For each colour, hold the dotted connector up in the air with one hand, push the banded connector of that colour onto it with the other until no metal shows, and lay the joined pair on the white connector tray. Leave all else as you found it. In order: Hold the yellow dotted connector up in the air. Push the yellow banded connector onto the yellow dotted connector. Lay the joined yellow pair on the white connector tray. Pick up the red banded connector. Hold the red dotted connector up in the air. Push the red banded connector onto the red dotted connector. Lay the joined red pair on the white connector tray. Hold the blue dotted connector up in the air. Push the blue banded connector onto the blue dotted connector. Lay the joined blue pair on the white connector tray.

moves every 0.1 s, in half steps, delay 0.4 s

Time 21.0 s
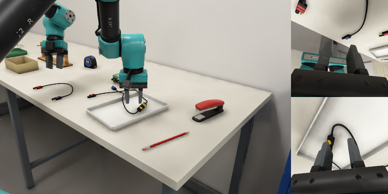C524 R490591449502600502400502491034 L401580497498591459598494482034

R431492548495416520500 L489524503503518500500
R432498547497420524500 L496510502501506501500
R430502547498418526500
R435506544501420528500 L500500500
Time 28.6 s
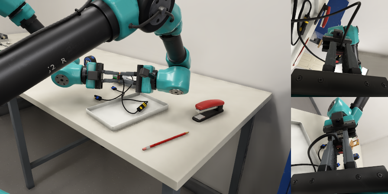C524 R479571454403503523505406534016 L476575461600505498505406534016

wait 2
L504498490
L504496487
L505496486
L505496483499502499500
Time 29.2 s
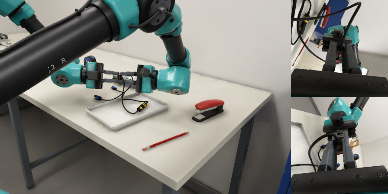C524 R480571454403503523506406534016 L476575460600505498505406534016

R496502507 L506498481489502498500
L506498481484502496500
L505494483510506501500
L505490486533510506500
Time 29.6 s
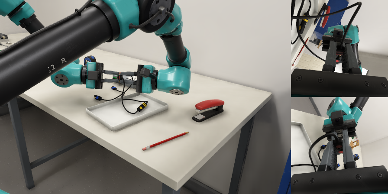C524 R480571454403502522506406534016 L476574460600505499505406534016

L506494484504506498500
L505502483470502491500
L505498483494504497500
L505490486530510506500
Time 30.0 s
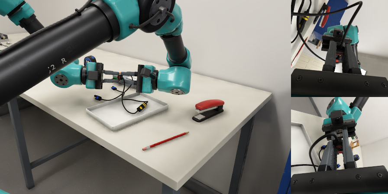C524 R480571453402502522506406534016 L476574459600506500506406532016

L506494484506506500500
L505502483470502491500
L505498483493504496500
L505492486528510505500
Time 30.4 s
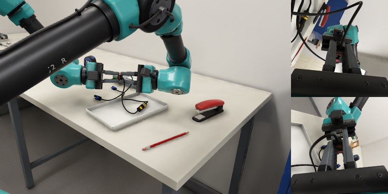C524 R480571453402502522506406534016 L476574458600506500506406533016

L506494484507506501500
L505500483474502493500
L505498483494504497500
L505492486526510505500
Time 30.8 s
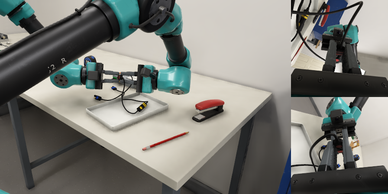C524 R480571453402502522506406534016 L476574458600506500505406533016

L506494484508506500500
L505500483480502492500
L505498486494504497500
L505494486519508504500
